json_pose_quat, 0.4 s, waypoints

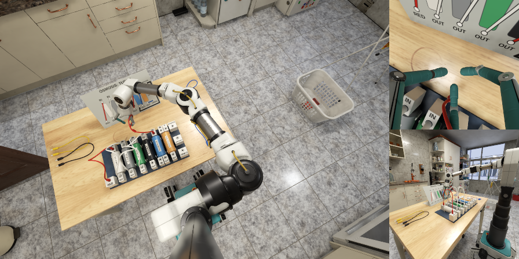R 642 160 79, 3 25 -97, -13 -96 -25, 27, tips 0 -20 199, 17 10 200, -18 10 199. Base. Camera 48 -28 1121, 32 -16 -93, -44 -90 0
{"arm": {"position": [0.642, 0.160, 0.079], "rotation": [0.128, -0.990, 0.067, -0.007], "gripper": 0.027, "thumb": [0.000, -0.020, 0.199], "index": [0.017, 0.010, 0.200], "middle": [-0.018, 0.010, 0.199]}, "base": [0.000, 0.000, 0.000]}

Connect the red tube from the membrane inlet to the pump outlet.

{"arm": {"position": [0.654, 0.145, 0.159], "gripper": 0.028, "index": [0.017, 0.010, 0.199]}}
